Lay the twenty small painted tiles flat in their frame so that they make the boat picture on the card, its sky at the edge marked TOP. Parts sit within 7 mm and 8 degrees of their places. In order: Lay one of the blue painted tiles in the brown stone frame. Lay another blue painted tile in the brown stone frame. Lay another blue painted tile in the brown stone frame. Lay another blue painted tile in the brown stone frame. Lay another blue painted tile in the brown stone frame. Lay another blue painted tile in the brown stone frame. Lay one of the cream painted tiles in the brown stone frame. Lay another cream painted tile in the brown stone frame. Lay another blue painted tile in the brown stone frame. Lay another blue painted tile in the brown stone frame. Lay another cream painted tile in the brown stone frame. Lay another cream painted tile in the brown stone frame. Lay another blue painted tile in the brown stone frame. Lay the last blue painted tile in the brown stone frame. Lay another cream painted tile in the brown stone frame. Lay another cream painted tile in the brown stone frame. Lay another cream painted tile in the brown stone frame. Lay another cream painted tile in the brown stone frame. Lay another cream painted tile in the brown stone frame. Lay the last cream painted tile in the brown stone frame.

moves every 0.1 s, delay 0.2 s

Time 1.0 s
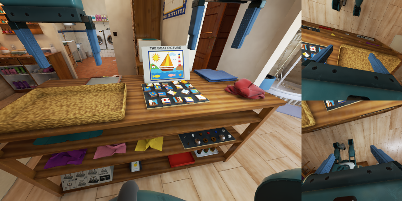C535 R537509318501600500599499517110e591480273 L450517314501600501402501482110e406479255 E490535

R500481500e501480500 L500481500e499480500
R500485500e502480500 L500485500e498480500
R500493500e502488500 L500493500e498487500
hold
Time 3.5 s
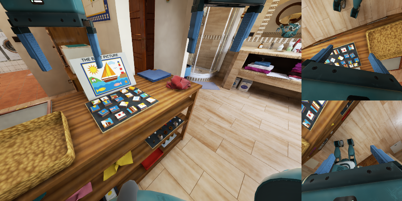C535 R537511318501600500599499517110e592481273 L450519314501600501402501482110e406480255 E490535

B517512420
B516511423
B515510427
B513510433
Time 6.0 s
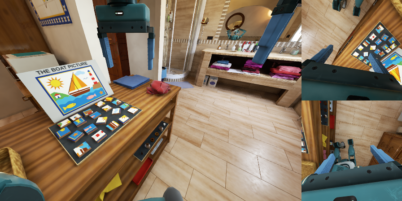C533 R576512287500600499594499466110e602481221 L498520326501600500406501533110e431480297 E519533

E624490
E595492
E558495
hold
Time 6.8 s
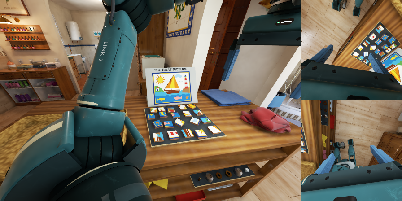C530 R596513227500600499554499416110e576483159 L558521305501600500445501584110e487482323 E557530

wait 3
L500501501500498500500
L499502503500496500500
L499503504499493500500e499504505
L499503505499491500500e500506508
L499505507499489500500e499507509
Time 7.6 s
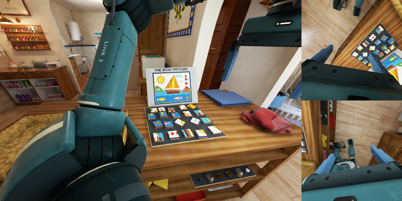C530 R596513227500600499554499416110e576483159 L558522306501600499441501581110e486482324 E557530

L498506508499486500500e498507509
L497507509498483501500e498508510
L497507511498482501500e498509512
L497509512499480501500e497511513
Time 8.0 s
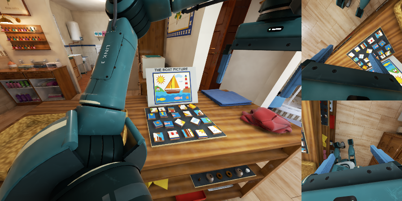C530 R596513227500600499554499416110e576483159 L557524309501600497426502567110e486485328 E557530

L496510513499477500500e496512514
L496511514498475501500e495514515
L496512515498473501500e495515515
L495513516498471501500e494516515
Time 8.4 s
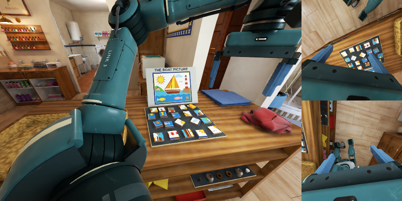C530 R596513227500600499554499416110e576483159 L555528315501600495408503540110e484490334 E557530

L494514516498469501500e493517516
L493514517498467502500e492518516
L493515518498466502500e492519515
L492516519498465502500e490520515
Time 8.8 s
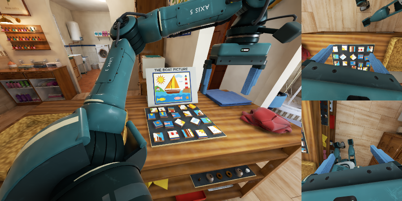C530 R596513227500600499554499416110e576483159 L553534321501600492400501496110e481498340 E557530

L491518519498463503500e489521514
L490518519498462503500e488521513
L489519520498461503500e487523513
L488518520498460503500e486522512
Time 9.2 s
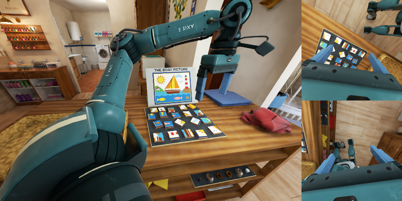C530 R596513227500600499554499416110e576483159 L549542329502599490416496446110e477506346 E557530

L487519520498459503500e485522510
L486519520499459504500e484522509
L486519520499458504500e484522508
L485519519499458504500e483520506
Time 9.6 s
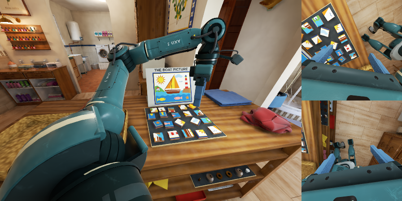C530 R596513227500600499554499416110e576483159 L544550338504599489461491408110e470516351 E557530

L484519518499459504500e482520505
L483518518499459504500e483520504
L482518518500459504500e481517502
L481518517500460504500e481517501
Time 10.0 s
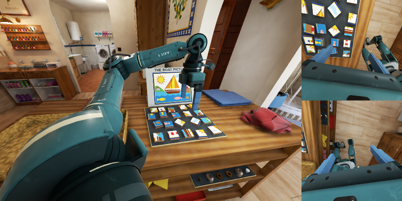C530 R596513227500600499554499416110e576483159 L537558345505599489521489403110e463524353 E557530

L481517515500462504500e482516500
L481516515500463503500e482515499
L482514514501464503500e482512498
L482513513501465503500e484513498
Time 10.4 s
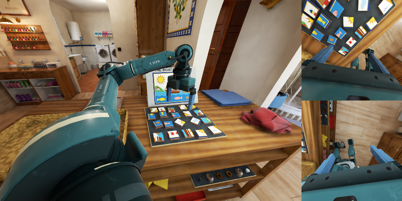C530 R596513227500600499554499416110e576483159 L529565352505600492570491430110e455531353 E557530

L482513512501467503500
L482512512501468503500
L482511510501470503500
L483510509501473502500
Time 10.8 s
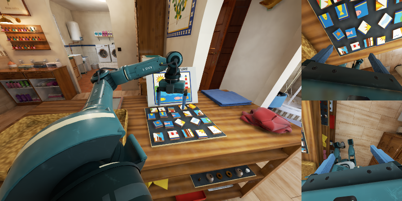C530 R596513227500600499554499416110e576483159 L522570358504600495596495472110e448536352 E557530

L485508508501476502500
L486507507501478502500
L487506506502480502500
L489505505502483501500
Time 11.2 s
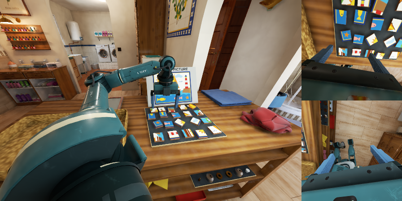C530 R596513227500600499554499416110e576483159 L515574361502600497600498508110e443538350 E557530

L491504504501486501500
L493504504501489501500
L494503503501492501500
L496501501500495501500
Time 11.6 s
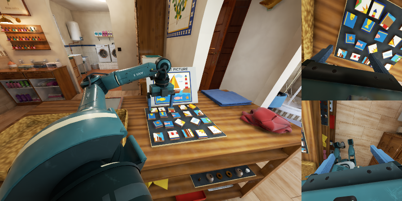C530 R596513227500600499554499416110e576483159 L511576363501600500596500530110e439540349 E557530

hold
L500500500
hold
hold
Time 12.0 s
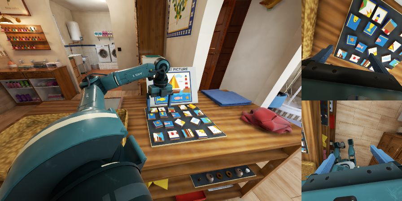C530 R596513227500600499554499416110e576483159 L510576363500600500594500534110e439540349 E557530

L500500500500504499460
L500500500500508499460
L499500500500515500460
L499500500500522500460
L499500499500528500500
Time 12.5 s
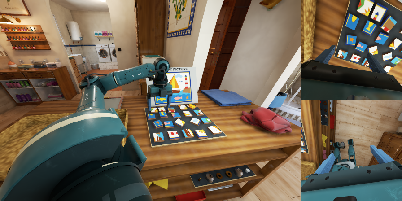C530 R596513227500600499554499416110e576483159 L510576363500600500597500522088e439540349 E557530

L499500499500532500500
L499500499501534500500
L499500499501534500500
L499502499500533500500
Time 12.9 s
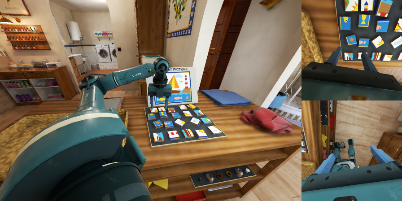C530 R596513227500600499554499416110e576483159 L509576363500600500598500478057e438540349 E557530

L499504500500533501500
L499511500500534501500
L499518499500534500500
L499529499500533500500
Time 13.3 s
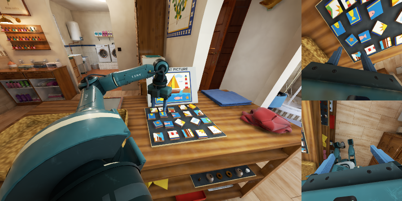C530 R596513227500600499554499416110e576483159 L509579363500600501575500434057e438541348 E557530

L499538500500530500500
L499541500500522500500
L499538500500514500500
L500528500
